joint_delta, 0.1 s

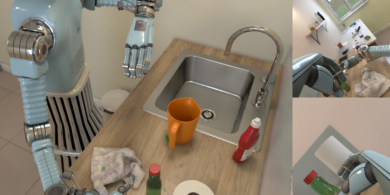R joints -2 15 53 89 100 -58 5, 433 -477 1019, 60 80 -2, 80 -60 6, 78, tips 17 42 127, 24 136 127, 6 137 127, -11 136 122, -28 138 106. L joints 78 32 -43 111 92 -70 -1, 358 -157 1215, 0 0 -100, 3 100 0, 49, tips 16 -56 128, 25 -121 127, 6 -122 127, -11 -123 122, -27 -126 106. Torso joints 481. Camera 489 -832 1730, -9 72 -69, 99 14 1

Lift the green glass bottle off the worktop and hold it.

R514471482496485517474491t500505501i500495500m500497500r500496500l500497500 L500500500500500500500499t500500500i500500500m500500500r500500500l500501500
